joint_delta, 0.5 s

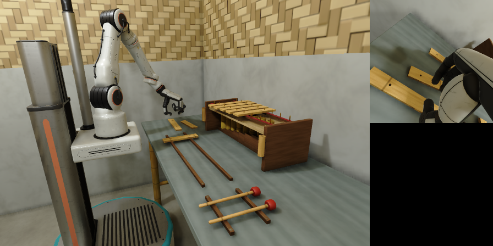R joints -50 13 127 -76 41 97, 462 319 72, 2 -5 -100, 100 -6 3, 23, tips 23 35 154, 24 98 157, 9 62 105, -14 57 94, -30 55 85. Torso joints 417. Base. Camera 111 -1031 434, 28 91 -29, 95 -31 -4

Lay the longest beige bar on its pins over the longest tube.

R502571503412440649501t500499500i500500500m499500500l501500499 B500500500
